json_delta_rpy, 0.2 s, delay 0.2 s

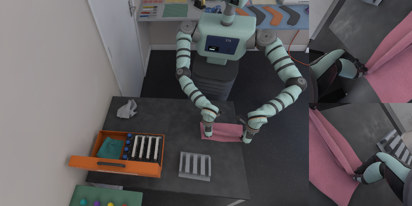R 576 29 23, -39 -11 -91, 88 25 -41, 0, tips 12 29 105, 17 40 105, 4 39 105. L 561 228 24, -40 -5 -92, -91 -12 40, 0, tips 11 -36 104, 19 -40 105, 2 -41 105. Base. Camera 1116 -37 1010, -54 -25 -80, -32 94 -8

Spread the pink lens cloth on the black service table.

{"right": {"position": {"x": 0.1, "y": -1.1, "z": 0.1}}}
